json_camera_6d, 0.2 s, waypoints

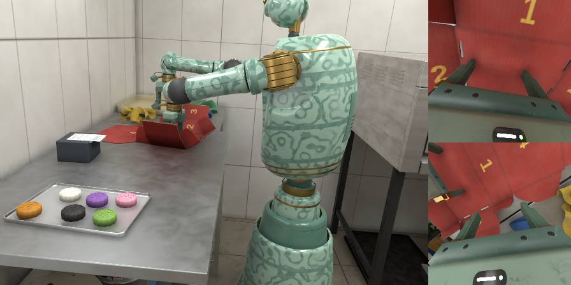R -218 -157 1600, -8 98 17, -86 -16 48, 88. L -172 -18 1475, -5 95 30, 38 -26 89, 101. Base. Camera 445, 5 -95 -30
{"right": {"position": [-0.218, -0.157, 1.600], "rotation": [-0.498, 0.109, -0.861, -0.863, -0.159, 0.479], "gripper": 0.088}, "left": {"position": [-0.172, -0.018, 1.475], "rotation": [-0.925, -0.159, 0.344, 0.375, -0.258, 0.890], "gripper": 0.101}, "base": [0.000, 0.000, 0.000]}

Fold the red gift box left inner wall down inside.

{"right": {"position": [-0.224, -0.129, 1.617], "rotation": [-0.363, 0.137, -0.922, -0.928, -0.146, 0.343], "gripper": 0.088}, "left": {"position": [-0.171, -0.008, 1.477], "rotation": [-0.923, -0.154, 0.352, 0.382, -0.259, 0.887], "gripper": 0.101}, "base": [0.000, 0.000, 0.000]}
